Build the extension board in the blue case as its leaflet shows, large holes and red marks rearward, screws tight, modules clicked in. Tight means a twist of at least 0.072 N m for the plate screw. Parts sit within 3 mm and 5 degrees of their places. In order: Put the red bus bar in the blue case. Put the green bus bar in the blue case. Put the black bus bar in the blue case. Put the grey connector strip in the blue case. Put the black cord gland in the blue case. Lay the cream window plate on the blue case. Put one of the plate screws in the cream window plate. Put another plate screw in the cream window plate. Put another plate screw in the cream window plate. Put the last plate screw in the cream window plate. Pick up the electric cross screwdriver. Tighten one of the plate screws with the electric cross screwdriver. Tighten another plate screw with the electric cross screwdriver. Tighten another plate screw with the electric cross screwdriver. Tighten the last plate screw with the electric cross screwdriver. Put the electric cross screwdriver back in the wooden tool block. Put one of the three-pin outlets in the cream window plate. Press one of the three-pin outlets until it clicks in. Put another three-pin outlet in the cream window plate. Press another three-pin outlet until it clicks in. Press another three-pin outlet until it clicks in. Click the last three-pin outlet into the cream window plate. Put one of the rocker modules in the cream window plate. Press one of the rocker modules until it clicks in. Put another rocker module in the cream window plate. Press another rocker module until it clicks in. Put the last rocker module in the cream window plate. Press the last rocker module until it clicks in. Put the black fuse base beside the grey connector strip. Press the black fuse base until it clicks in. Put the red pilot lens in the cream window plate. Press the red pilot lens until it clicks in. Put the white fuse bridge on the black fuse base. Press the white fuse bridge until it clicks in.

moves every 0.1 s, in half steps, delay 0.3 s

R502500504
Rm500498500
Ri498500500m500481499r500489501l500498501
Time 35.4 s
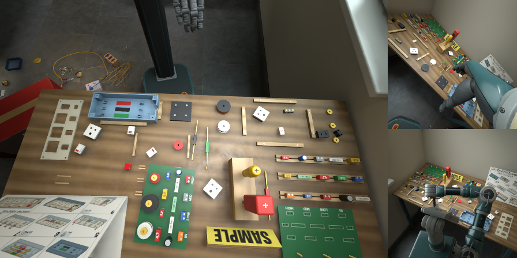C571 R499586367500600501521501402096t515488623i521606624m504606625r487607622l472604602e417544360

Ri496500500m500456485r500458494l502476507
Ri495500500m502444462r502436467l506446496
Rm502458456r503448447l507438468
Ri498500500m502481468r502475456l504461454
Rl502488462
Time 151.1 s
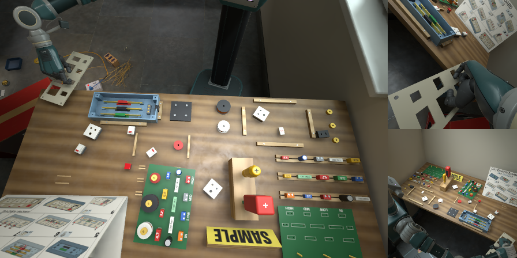C571 R372662376500600500521500402019t516523607i517569608m507545563r490543556l478542551e427613449

hold
hold
hold
hold
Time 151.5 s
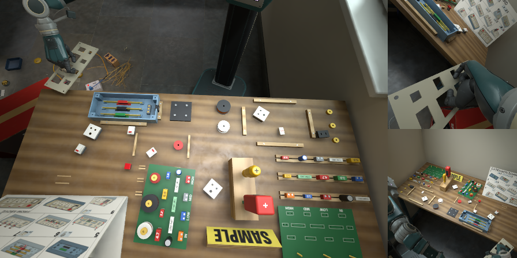C571 R371662380500600500519500402019t516523607i517569608m507545563r490543556l478542551e428613451

hold
hold
hold
hold
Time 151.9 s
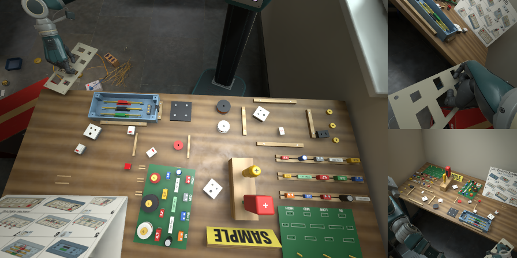C571 R371662380500600500519500402019t516523607i517569608m507545563r490543556l478542551e428613452

R515490490500506500500
R530482476500516500500
R550472457499526503500
R566466441498536501500
R580464428498542501500
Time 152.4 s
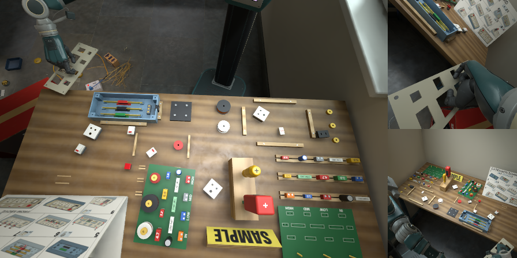C571 R374661377500600500514500401019t516523607i517569608m507545563r490543556l478542551e429613454

R585466420498548501500
R589472416497550499500
R591476415497550499500
R594482416499550498500
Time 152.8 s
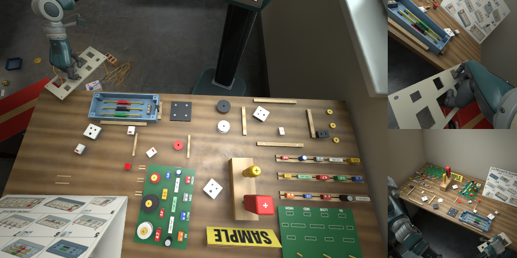C571 R389655363499600501485501401019t516523607i517569608m507545563r490543556l478542551e429610459

R591484415497550499500
R591488415497550499500
R591490415500550500500
R590492418500550500500
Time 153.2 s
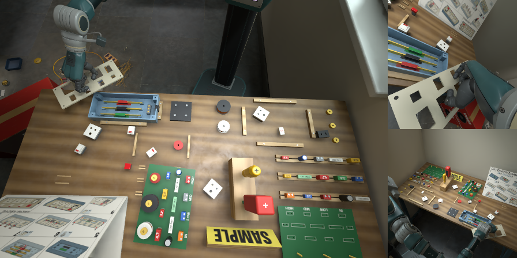C571 R408651345500600500451500413019t516523607i517569608m507545563r490543556l478542551e430618447

R588494421500548500500
R574498435500540500500
R558502450500532500500
R535514471500520500500
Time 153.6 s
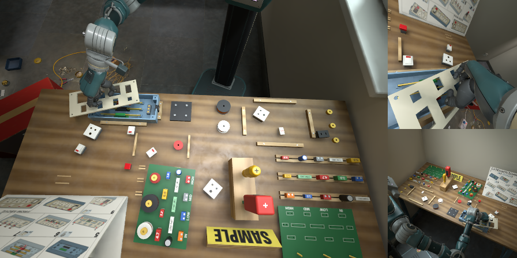C571 R426650328500600499424499435019t516523607i517569608m507545563r490543556l478542551e437627423

R518524486500510500500
R507518496
R504506500
hold
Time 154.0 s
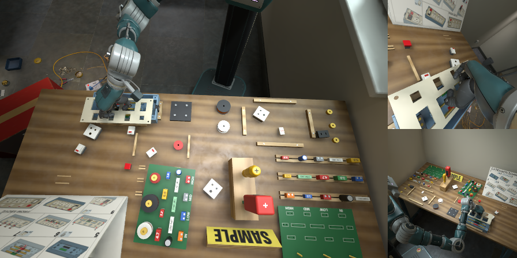C571 R434651320499600499414499448019t516523607i517569608m507545563r490543556l478542551e443630412

hold
hold
hold
hold
hold
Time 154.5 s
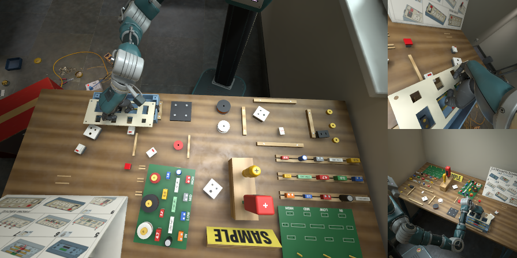C571 R434653320500600499414499449019t516523607i517569608m507545563r490543556l478542551e444630412

hold
R501498502
hold
R501498502
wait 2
R502500513501500502500
R500502527504500503500
R500504540506500504500
R501504546508500503500
R501504542507500501500e486496530
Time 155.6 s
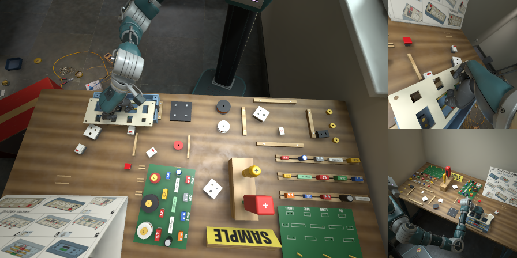C571 R434654322499600500414499449019t516523607i517569608m507545563r490543556l478542551e443631414

R499504534505500502500e488494524
R501508520
R504510507
R503510501
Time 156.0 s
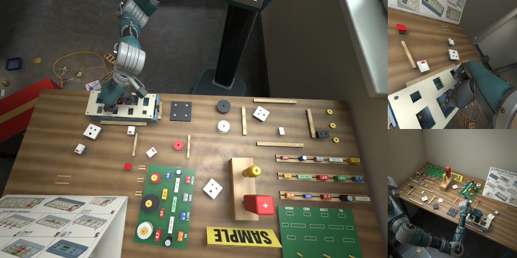C571 R433655331497600505414500449019t516523607i517569608m507545563r490543556l478542551e440630420

R504510500
R505506497
R509500495
R509498495
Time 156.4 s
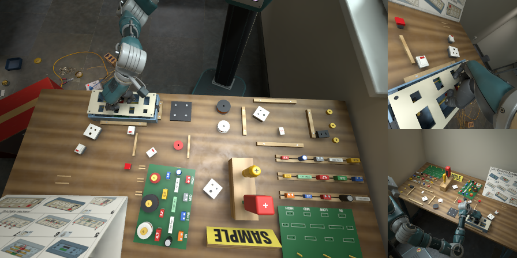C571 R433658332497600506414500449019t516523607i517569608m507545563r490543556l478542551e440631421

R505500497501500497500
R503502501
R503500501499500498500
R502500499499500498500
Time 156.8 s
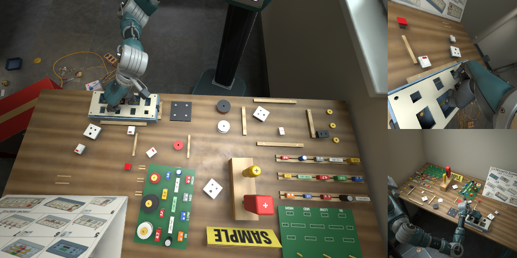C571 R434658331498600506414502449019t516523607i517569608m507545563r490543556l478542551e441631420

R501498497499498498500
R501500497496498500500
R500500500494500501500
R501502502492500502500
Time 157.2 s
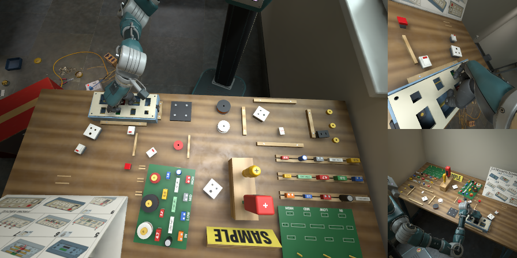C571 R434659330500600506414503448019t516523607i517569608m507545563r490543556l478542551e441632420

R502502504492500502500
R502502504
R502502504
hold
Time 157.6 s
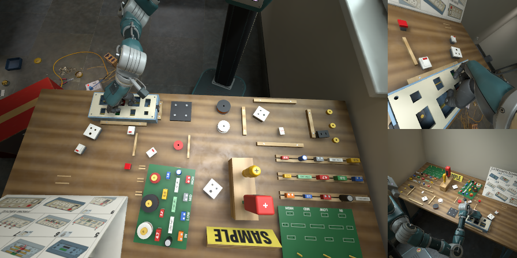C571 R434659330499600500415499448019t516523607i517569608m507545563r490543556l478542551e441633422

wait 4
Rt500503499i501496499
Rt499500500i500499500
Rt500499500i500501500
Rt500498500i500502500
Rt500497500i500503500
hold
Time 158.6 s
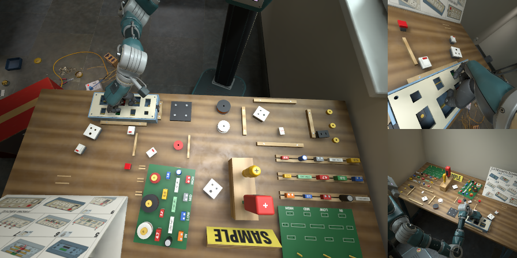C571 R434660330499600500415499448019t516523607i517569608m507545563r490543556l478542551e441633423

Rt499500500
Rt500501500
Ri499501500
hold
Ri499500500
R503492501
R503480501
R505468502500498500500m500499503r500498502l500499502
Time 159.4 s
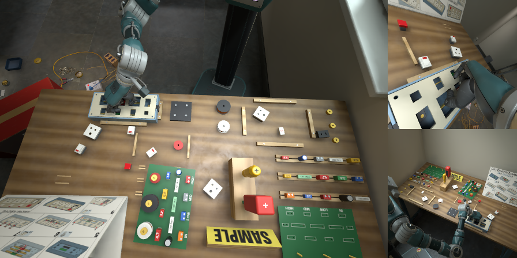C571 R434660330499600500415499448022t516521607i517572608m507545563r490543556l478542551e441633423

R511462503500494500500m500499507r500499503
R526466502500482500500t501505500i501495500m500499511r500497510l501497508
R545480504500466500500
R568494506497448499500i501495500r500499506
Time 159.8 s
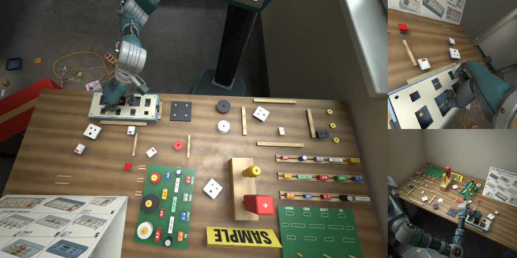C571 R435655331499600500416499446022t516521607i517572608m507544566r490542558l478541553e440631422

R589500506497432499500i500495500e486496539
R603502508497420499500t500501500
R610504509497416499500t500502500
R613506510495414498500t500503499
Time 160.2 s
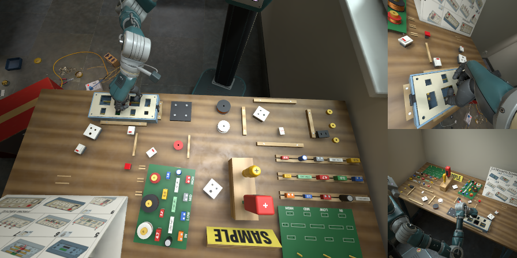C571 R447652331499600499439498421014t517526607i517566608m507543574r490540566l479539559e438630427

R613506510495414498500t500500499i500498499
R612508508496414500500t501502498i501496498m500500498r500500498l500501499
R609514507496416500500t500499500i500499499m499500500r500500499l500501500
R599518505495424498500t500503499i500498499m500500499l500500499
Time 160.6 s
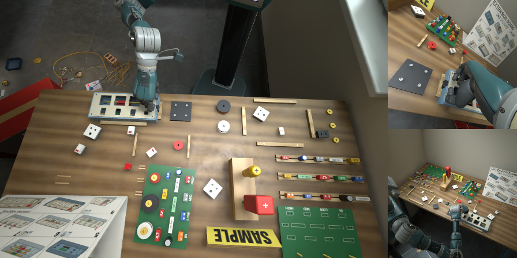C571 R473654334501600496503496400010t517528606i518563608m507543574r490540566l479539559e437630431

R581520505496438500500t500501501i500502501m500500501r500500501l501500501
R556522505496456500500
R533528503497476499500
R515526503499490498500
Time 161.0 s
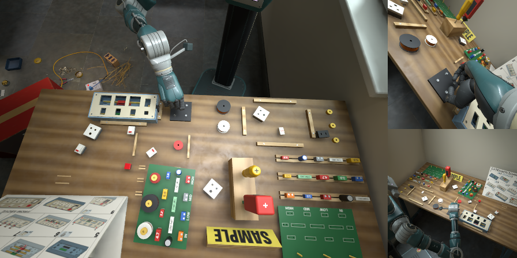C571 R490657334503600495548494412007t517530606i518561607m506543573r490540565l478539559e439631427

R507516501500496500500
R503504501
hold
hold
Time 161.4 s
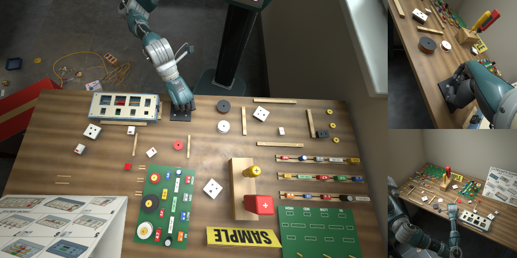C571 R494662335504600494558492419008t518530606i518563608m506543574r490540566l479539560e440633427

hold
hold
R503500501
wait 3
R502510504
R502518504
R501524502
R503520501
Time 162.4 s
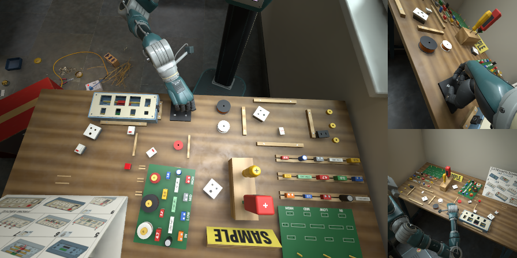C571 R494662335504600494558492419008t518530606i518563608m506543574r490540566l479539560e440633427

R503514501
hold
hold
Rt500502500i500497500
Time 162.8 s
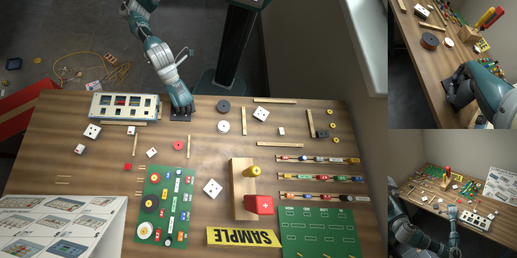C571 R494667335504600494558493419008t518530606i518563608m506543574r490540566l479539560e441635428

Rt500505500i500495500
Ri500495500
Ri501495500
Ri501495500
Rt500501501i501495500
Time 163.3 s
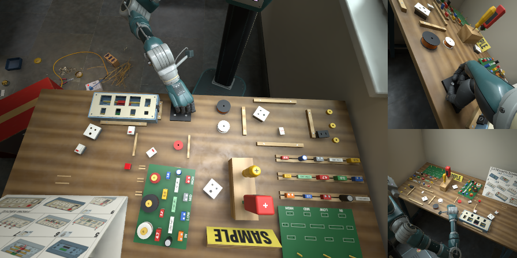C571 R494667335504600494558493419003t518533606i518560608m506543574r490540566l479539560e441635428

Rt500498500i500500499l500500499
Rm500500499r500500499
Rm500500498r500500498
Rt500500501i500498500l500500499
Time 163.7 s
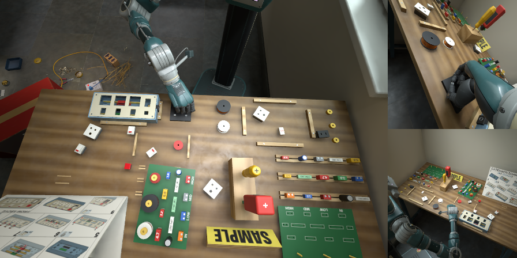C571 R494667335504600494558492419000t518535606i519556609m506543574r490540566l479539560e441635428

Rt500500501l500500499
hold
hold
R503492501
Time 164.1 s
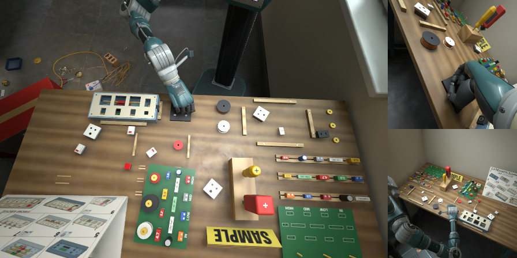C571 R494667335504600494558492419000t518534606i519556608m506543572r490540564l479539558e441635428

R503482501
R503472501t500501499
R500466500500502500500
R488460495500506500500
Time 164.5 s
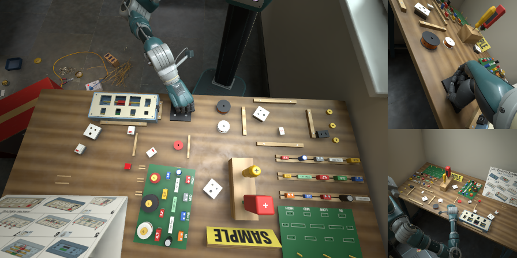C571 R494666335504600494558493419001t517534606i519556608m506543572r490540564l479539558e441634428

R473456487500510500500t500501500
R447458476502518499500
R425460464500526500500
R408470457500532500500
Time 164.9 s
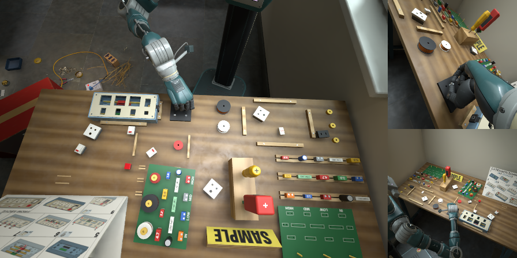C571 R492659334504600494555492417000t517535606i519556608m506543572r490540564l479539558e439631426

R400478455500534500500
R409490459500532500500
R429496467498526501500
R458508479499516503500
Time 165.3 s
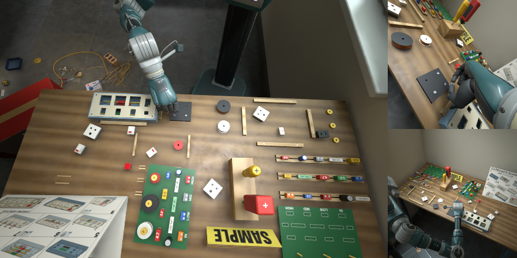C571 R475652326503600494538493408000t517534606i519556608m506543572r490540564l479539558e437627425

R478514489499508503500
R494512496
R500506500500502500500
hold
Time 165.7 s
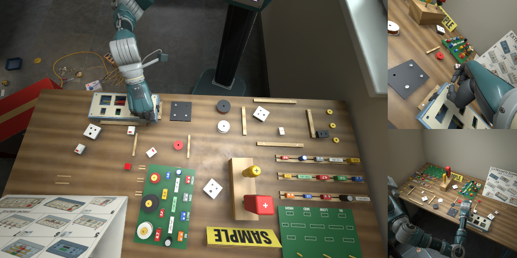C571 R461652320502600493523493403000t517534606i519556608m506543572r490540564l479539558e437627423

hold
hold
hold
hold
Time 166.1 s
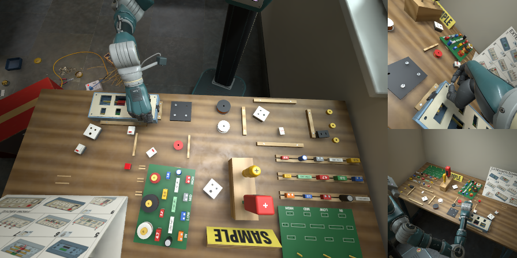C571 R461653320502600493522493403000t517534606i519556608m506543572r490540564l479539558e437627424

R505506506503500501500
R507514510
R505516506503500501500
R502510499
R500506496
R501504497
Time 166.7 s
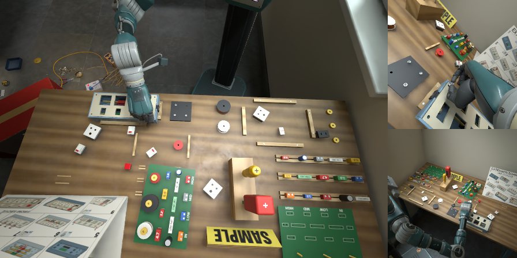C571 R462656321502600495522494403000t517534606i519556608m506543572r490540564l479539558e437628424

R502504499
R503502501
hold
hold
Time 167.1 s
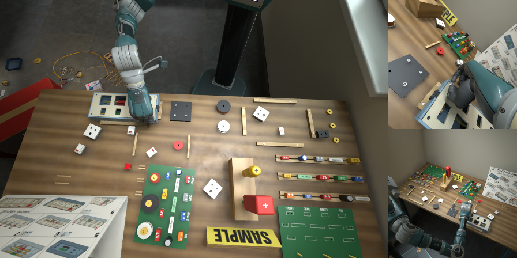C571 R461657320502600495522495403000t517534606i519556608m506543572r490540564l479539558e438628424

R503500501
hold
hold
hold
R503504501
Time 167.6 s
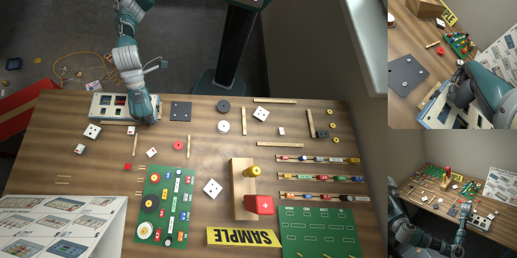C571 R461657320502600495522495403000t517534606i519556608m506543572r490540564l479539558e438628424

R504508503
hold
R503502501
Ri500498499
hold
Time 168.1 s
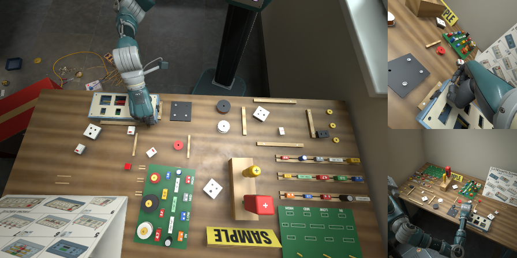C571 R462658320502600495522495403000t517535606i519556608m506543572r490540564l479539558e438629424

hold
Ri500499500
Rt500499500i500501500
Rt500498500i500502500
Rt500497500i500503500
Rt500497500i500503500
Rt500496500i500504500
hold
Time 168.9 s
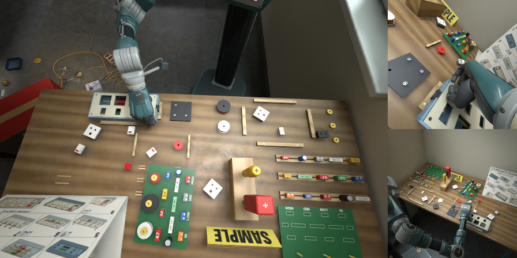C571 R462659320502600495522495403003t517533606i519557608m506543572r490540564l479539558e438629424

hold
hold
hold
hold
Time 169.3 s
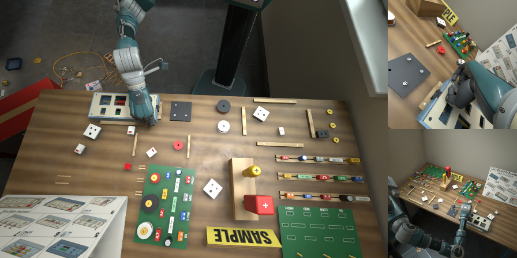C571 R462659320502600495522495403008t517529606i519561608m506543572r490540564l479539558e438629424

R504480503
R506464504
R521464514i499502500m500500501r500500501l500500501
R540480529t500501501
R560494548498500501500m500500502r500500502
R575508558497500499500t500501500
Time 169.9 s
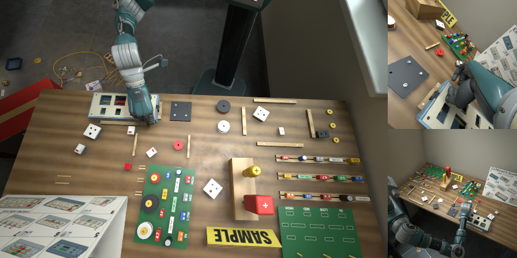C571 R464653322502600495522495403009t517529606i518562608m506543572r490540564l479539558e437627424

R578522559497500499500l500500501
R568532548
R543538532
R522538516
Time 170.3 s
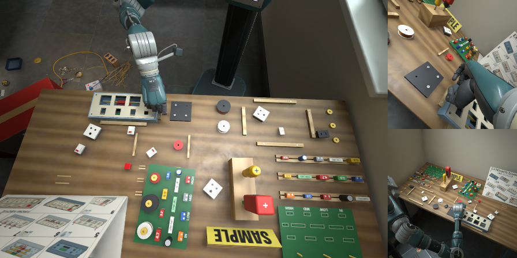C571 R477655332502600493522493403008t517530606i518563608m506543574r490540566l478539559e437630431

R509524504
hold
R503500501
hold
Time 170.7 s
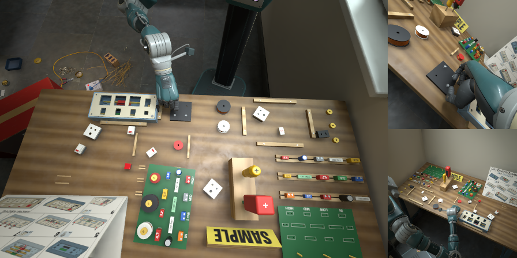C571 R482662336502600493522493403008t517530606i518563608m506543574r490540566l478539560e439633434

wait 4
R502510499498500501500
R501520497
R504524498
R502520499
R503512501
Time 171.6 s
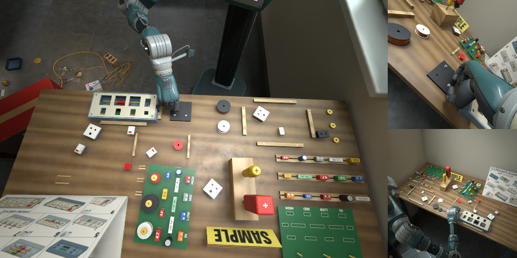C571 R482663336502600492522492403008t517530606i518563608m506543574r490540566l478539560e439634435

hold
hold
Rt500502501i500497500
Rt500504501i500495500
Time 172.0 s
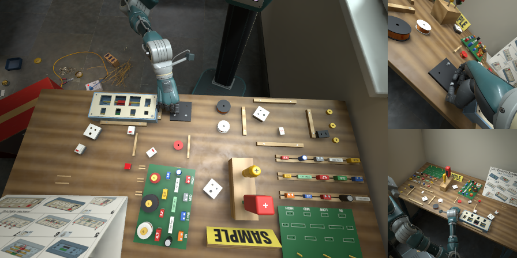C571 R482667336502600492522492403008t517531606i518563608m506543574r490540566l478539560e440635435

Ri501494500
Ri501494500
Rt501502500i501494499
Rt500502500i500494499
Rt500498500i500499499
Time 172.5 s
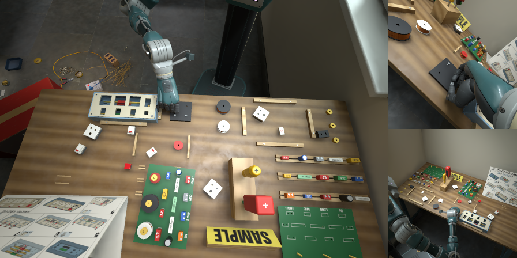C571 R482667336502600492522492403002t517534606i518558608m506543574r490540566l478539560e440635435

Rm500500499r500500499l501500499
Rm500500498r500500498l501500498
Rt500500501i500499500
hold
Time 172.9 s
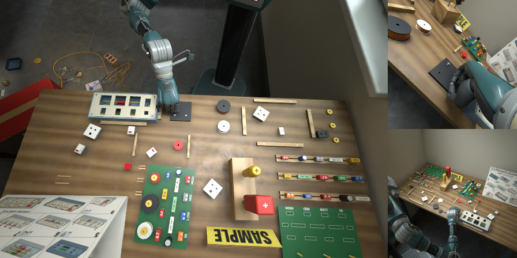C571 R482667335502600492522492403001t517534606i519555608m507543574r490540566l478539560e440635435

hold
hold
R503494501
R503484501
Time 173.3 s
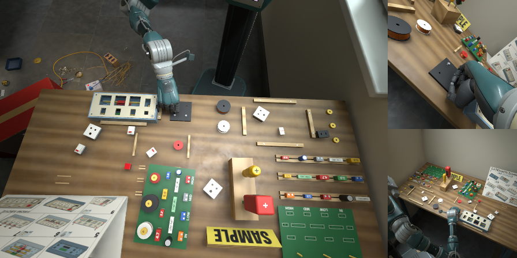C571 R482667336502600492522492403000t517534606i519555608m507543572r490540564l479539558e440635435

R503474501e490484494
R500466500t500501499i500498499
R488454504
R475446508
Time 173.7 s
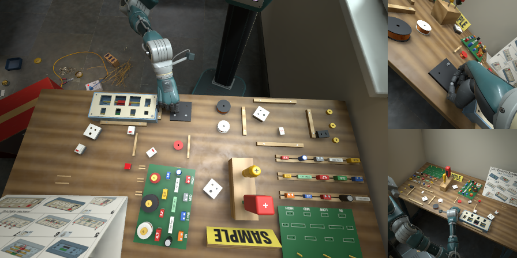C571 R483665336502600492522492403001t517534607i519555608m507543572r490540564l479539558e439634434

R453448513
R433460519
R427474520
R435486518
